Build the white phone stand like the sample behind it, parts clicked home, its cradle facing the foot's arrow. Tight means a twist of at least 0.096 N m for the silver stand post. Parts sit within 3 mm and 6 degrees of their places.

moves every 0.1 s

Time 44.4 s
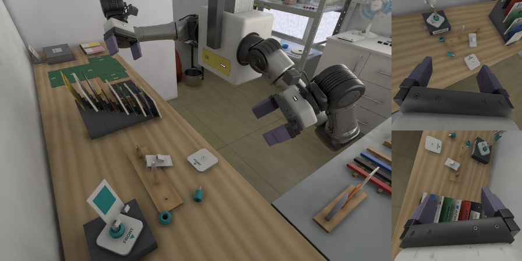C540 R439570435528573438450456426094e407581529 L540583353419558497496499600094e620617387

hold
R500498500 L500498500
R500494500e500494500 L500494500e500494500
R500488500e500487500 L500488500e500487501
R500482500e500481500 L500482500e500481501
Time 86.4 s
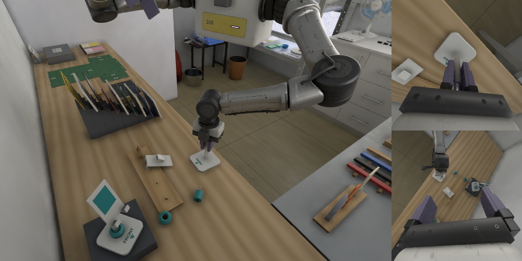C540 R467529406547573450476456413094e407540485 L511636387501600500585499447015e586562373

L500502500499554500500
L500502500499554500500
L500502500499542500510
L500502500500521500500
hold
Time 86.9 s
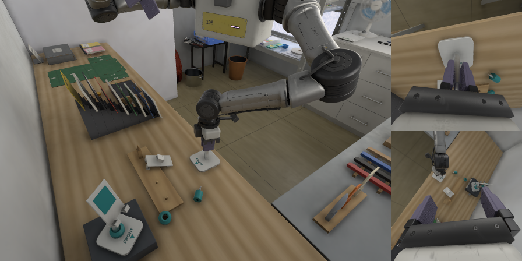C540 R467529406547573450476456413094e407540485 L512636387501600500522500403015e585558372

hold
hold
hold
L499499500500488501500
L499500501500466501500e501503501
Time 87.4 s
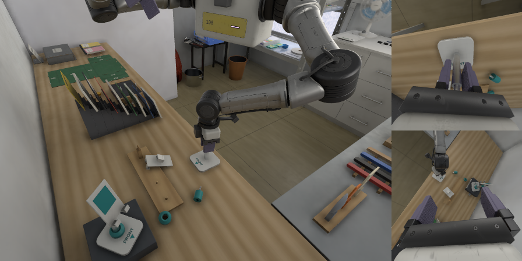C540 R467529406547573450476456413094e407540485 L511636387500600500529500404025e585559372

L500500501500451500500
L500500500500446500500
L500500500500446500500
L500500500500446500500
L500500500501446500500
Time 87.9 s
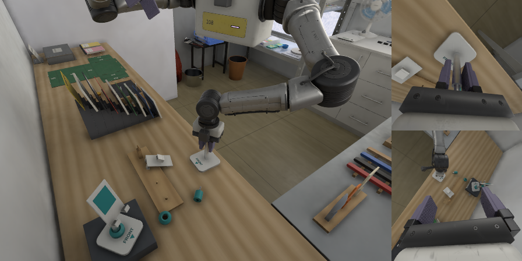C540 R467529406547573450476456413094e407540486 L511636387501600499595499470025e587563374

L500500500501445501500
L500500500500445501500
L500500500500446500500
L500500500500446500500e502508503
L500500500500446500500
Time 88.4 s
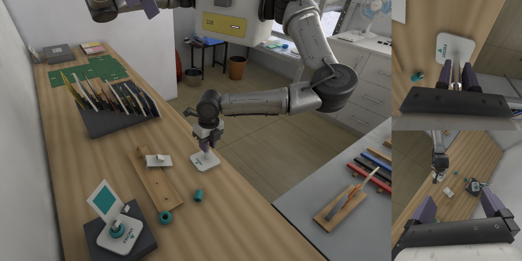C540 R467529406547573450476456413094e407540486 L511636387500600499575500566025e589569376

L500500500500446500500
L500501500500446501500
L500500500500446501500
L500500500501446500500
L500500500501446500500
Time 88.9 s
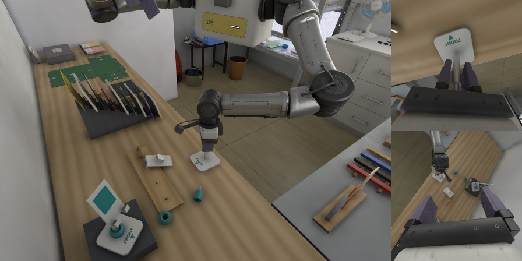C540 R467529406547573450476456413094e407540485 L511636387501600500483500599025e591575379

L500500500500445500500e502509505
L500500501500445500500
L500500500500446501500
L500500500500446501500
L500500500500446500500
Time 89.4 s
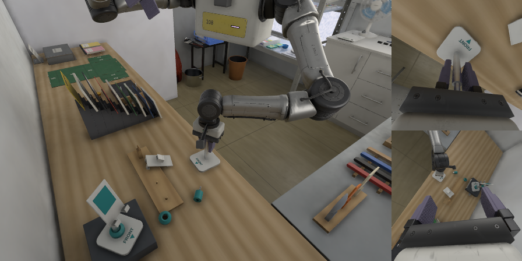C540 R467529406547573450476456413094e407540486 L511636387500600499407500536025e592581382

L500500500500446500500
L499500500500445500500e500511507
L500500500501446500500
L500500500501446500500
L500501501500445501500
